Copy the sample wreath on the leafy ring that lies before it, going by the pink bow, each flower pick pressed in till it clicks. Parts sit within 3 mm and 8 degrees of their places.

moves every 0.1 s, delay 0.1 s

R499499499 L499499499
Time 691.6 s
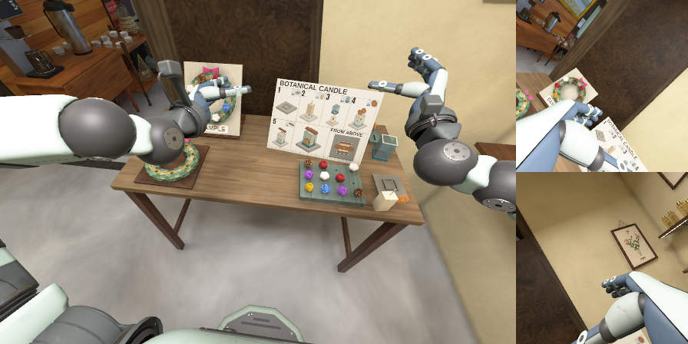C550 R564546351450499587580461546081t513490603i518589604m503590605r489590602e619551250 L487556352584498554552473419080t513510603i518411604m503411605r489410602e400534283

B501500495
B505500484
B511499468
B516499453
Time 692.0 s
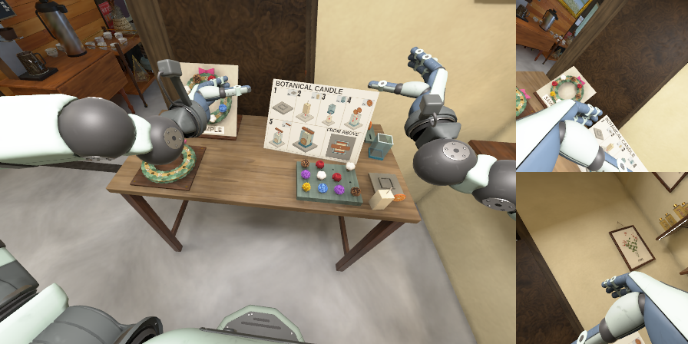C550 R564546352450499587580461546081t513490603i518589604m503590605r489590602e619551251 L487556352584498554552473419080t513510603i518411604m503411605r489410602e400534282

B520498441
R502501500 L502501500 B522498432
B524497428
L501498496 B523498428
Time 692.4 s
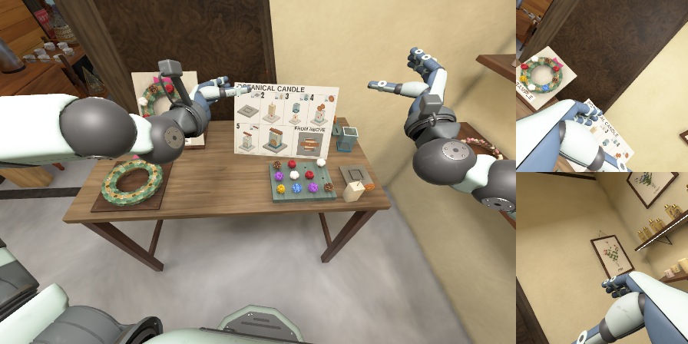C550 R564547352450499587580462546081t513490603i518589604m503590605r489590602e618551252 L487556352584498554552473419080t513510603i518411604m503411605r489410602e399534279

B522498433
B519498441
B516498452
B511499467
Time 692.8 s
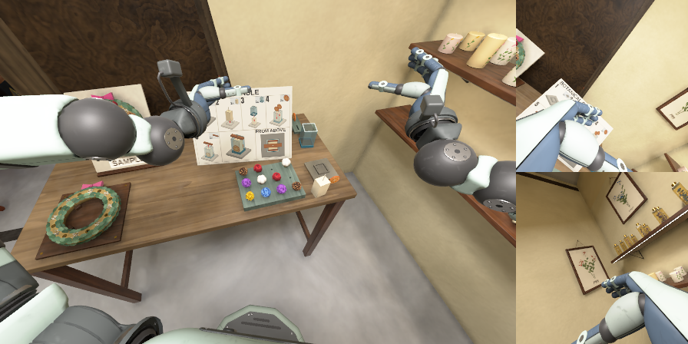C550 R564546351450499587580462546081t513490603i518589604m503590605r489590602e618551250 L487556352584498554552473419080t513510603i518411604m503411605r489410602e399534280

B505500483
hold
hold
hold
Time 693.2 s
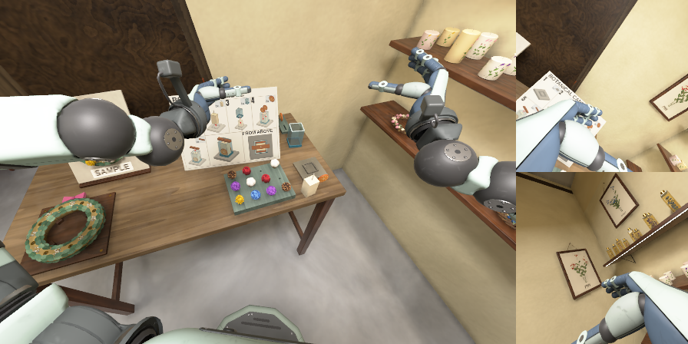C550 R564546351450499586580462546081t513490603i518589604m503590605r489590602e619551249 L487556351584498554552473419080t513510603i518411604m503411605r489410602e400534283

hold
hold
hold
hold
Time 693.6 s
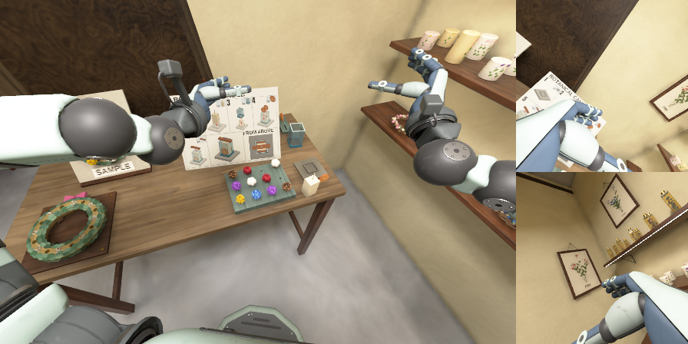C550 R564546351450499587580462546081t513490603i518589604m503590605r489590602e619551249 L487556352584498554552473419080t513510603i518411604m503411605r489410602e400534283

hold
hold
hold
hold
Lr500503501
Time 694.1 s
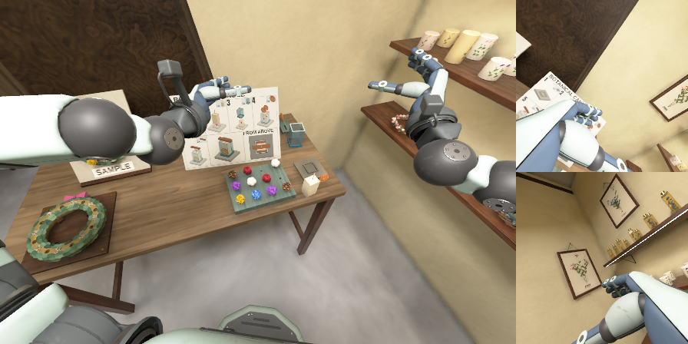C550 R564546351450499587580461546081t513490603i518589604m503590605r489590602e619551250 L487556352584498554552473419080t513510603i518411604m503411605r489410602e400534283

Li501500500m501500500r500520500
Li502500500r501549484
Lm502500500r502551462
Lr502533458
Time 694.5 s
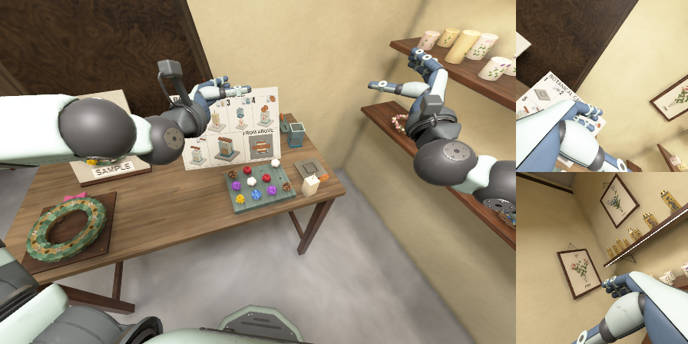C550 R564546351450499587580462546081t513490603i518589604m503590605r489590602e619551250 L487556352584498554552473419080t513510603i518411604m504411605r489423603e400534283

hold
hold
Lr500500495
L499499499501501502500t500498501i500505501m500502500r500499496
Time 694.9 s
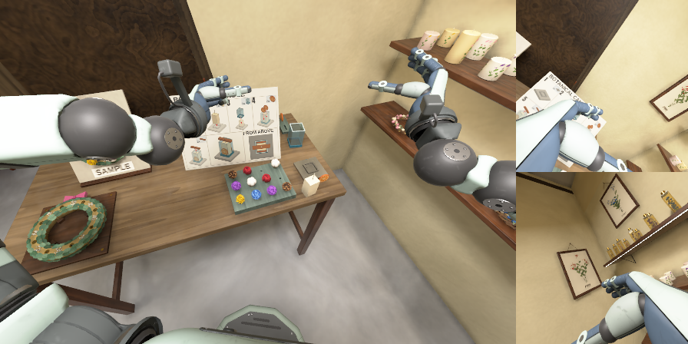C550 R564546351450499587580462546081t513490603i518589604m503590605r489590602e619551250 L487556352584498554552473419080t513511603i520411604m505411605r491467560e400534283

L498499502505504507500t500494501i500509501m500506500
L496500506508508511500t500491501i500511501m500509500
L493502509510509513500t500490501i500510500m500511500
L491504512510509514500t500490500i500509500m500511500
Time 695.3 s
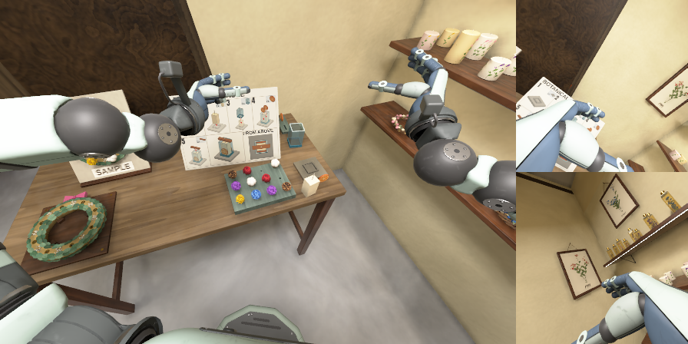C550 R564546351450499587580462546081t513490603i518589604m503590605r489590602e618551250 L486556353586501551550480416078t513507604i520418605m505414605r491466556e396539283

L491507514511509514500t500490500i500504500m500506500
L492509514511509514500t500496500i500504500m500505500
L492513513511509514500i501500500m500501500
L493515512511510514500t500490500i500505500m500506500r500500499
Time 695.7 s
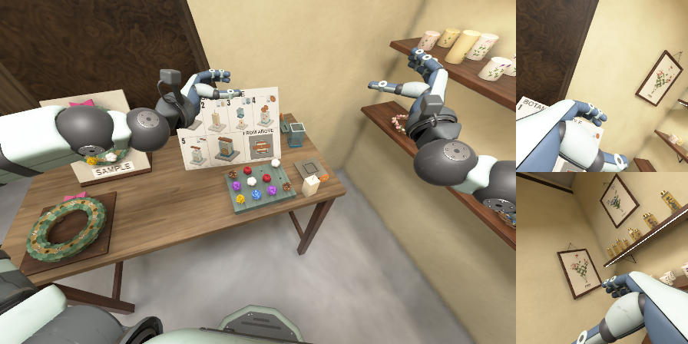C550 R564546351450499587580461546081t513490603i518589604m503590605r489590602e619551250 L483560359591514539539505408054t513494605i520428606m505426605r491466556e389549282

L493517511510510514500t500498500i500501500m500502500
L494518510510509514500t500494500i500504500m500504500
L496518508511509514500t500503500i500499500m500499500
L496518508511509514500
